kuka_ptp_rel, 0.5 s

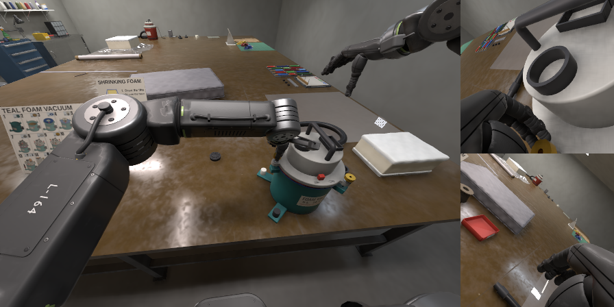R joints 142 69 -115 97 97 -62 17, 547 -347 422, 25 6 -97, 95 20 26, 81, tips 13 -10 103, 18 89 104, 3 90 105, -11 90 102, -24 88 86. L joints 103 -6 -94 85 70 -68 67, 476 -202 225, 0 0 -100, -87 50 0, 16, tips 13 -23 104, 20 -51 105, 5 -54 105, -8 -36 47, -18 -35 43. Torso joints 751. Base. Head -6 43. Camera 137 -11 567, 73 -7 -68, -10 -99 0

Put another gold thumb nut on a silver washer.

L: PTP_REL {A1 -0.42, A2 0.01, A3 -0.32, A4 0.13, A5 -0.49, A6 0.24, A7 0.28}
L: GRIP(1.2)
L: SET_thumb({thumb_x -0.7, thumb_y 6.0, thumb_z 3.0})
L: SET_index({index_x 0.8, index_y -2.9, index_z 1.7})
L: SET_middle({middle_x 0.3, middle_y -3.1, middle_z 1.4})
